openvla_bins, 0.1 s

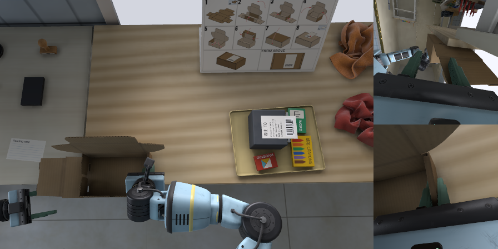R -122 144 987, 0 -31 95, 100 -1 0, 9. L -443 253 982, 98 -16 13, -18 -96 20, 56. Base. Camera 1023, 0 -27 -96

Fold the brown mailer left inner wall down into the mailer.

128 128 128 128 128 128 0 132 123 119 147 118 135 130 128 128 128
